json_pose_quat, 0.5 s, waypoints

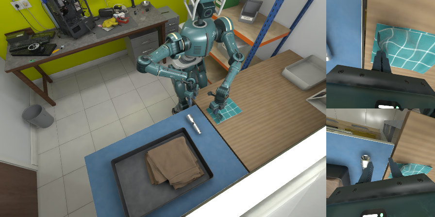R 402 -254 123, 14 8 -99, -44 90 1, 44. L 532 -122 50, 10 -1 -99, 1 100 -1, 2. Base. Camera 908 -689 1021, -50 21 -84, 44 90 -4
{"right": {"position": [0.402, -0.254, 0.123], "rotation": [0.078, -0.223, 0.971, 0.025], "gripper": 0.044}, "left": {"position": [0.532, -0.122, 0.050], "rotation": [0.051, 0.004, 0.999, -0.006], "gripper": 0.002}, "base": [0.000, 0.000, 0.000]}

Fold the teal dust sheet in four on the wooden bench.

{"left": {"position": [0.531, -0.130, 0.038], "gripper": 0.000}}
